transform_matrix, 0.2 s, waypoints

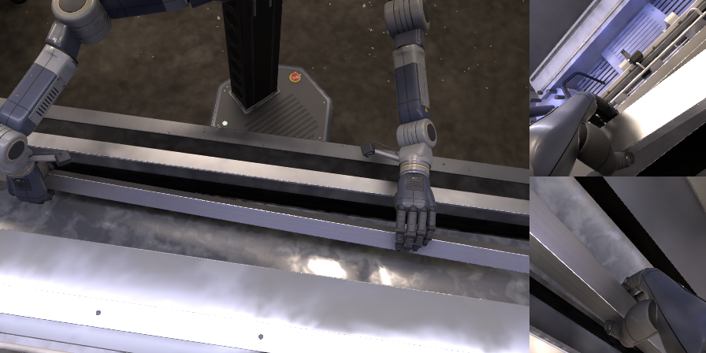R 115 -760 942, -47 27 -84, 61 -58 -53, 30, tips 15 25 124, 21 70 126, 5 70 126, -13 69 122, -28 68 109. L 718 -231 1026, 62 -56 -54, -30 47 -83, 44, tips 15 -12 124, 20 -71 126, 4 -71 126, -12 -71 122, -28 -70 109. Camera 722 -597 1988, -28 22 -94, 60 80 1
right matrix: 0.635 0.611 -0.473 0.115 0.765 -0.583 0.273 -0.760 -0.109 -0.535 -0.838 0.942; gripper: 0.030; thumb: 0.015 0.025 0.124; index: 0.021 0.070 0.126; middle: 0.005 0.070 0.126; ring: -0.013 0.069 0.122; little: -0.028 0.068 0.109
left matrix: -0.722 -0.300 0.623 0.718 -0.681 0.469 -0.562 -0.231 -0.124 -0.830 -0.543 1.026; gripper: 0.044; thumb: 0.015 -0.012 0.124; index: 0.020 -0.071 0.126; middle: 0.004 -0.071 0.126; ring: -0.012 -0.071 0.122; little: -0.028 -0.070 0.109

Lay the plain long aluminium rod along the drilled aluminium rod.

right matrix: 0.633 0.605 -0.483 0.121 0.764 -0.590 0.262 -0.766 -0.126 -0.534 -0.836 0.959; gripper: 0.015; thumb: 0.020 0.063 0.107; index: 0.020 0.046 0.117; middle: 0.005 0.056 0.121; ring: -0.012 0.062 0.120; little: -0.028 0.065 0.109
left matrix: -0.717 -0.310 0.625 0.718 -0.688 0.462 -0.560 -0.228 -0.115 -0.831 -0.544 1.030; gripper: 0.029; thumb: 0.016 -0.059 0.109; index: 0.020 -0.051 0.120; middle: 0.005 -0.063 0.123; ring: -0.011 -0.065 0.121; little: -0.028 -0.067 0.109
